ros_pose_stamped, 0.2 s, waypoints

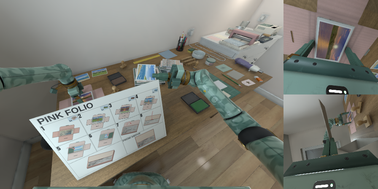R 546 -62 222, 8 100 0, 0 0 -100, 1. L 576 398 17, 1 0 -100, 88 47 1, 102. Base. Head 0 50. Camera 188 0 515, 64 0 -77, 0 -100 0
right_pose: {position: {x: 0.5464, y: -0.0618, z: 0.2218}, orientation: {x: -0.708, y: 0.029, z: -0.029, w: 0.705}}
right_gripper: {position: 0.0007}
left_pose: {position: {x: 0.5760, y: 0.3981, z: 0.0166}, orientation: {x: 0.512, y: 0.859, z: 0.003, w: 0.002}}
left_gripper: {position: 0.1023}
base: {forward: 0.0000, left: 0.0000, turn_left: 0.000}
head: {pan: -0.001, tilt: 0.873}

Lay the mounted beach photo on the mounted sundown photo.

right_pose: {position: {x: 0.5464, y: -0.0619, z: 0.2218}, orientation: {x: -0.708, y: 0.029, z: -0.029, w: 0.705}}
right_gripper: {position: 0.0000}
left_pose: {position: {x: 0.5755, y: 0.3976, z: 0.0277}, orientation: {x: 0.514, y: 0.858, z: 0.003, w: 0.001}}
left_gripper: {position: 0.1100}
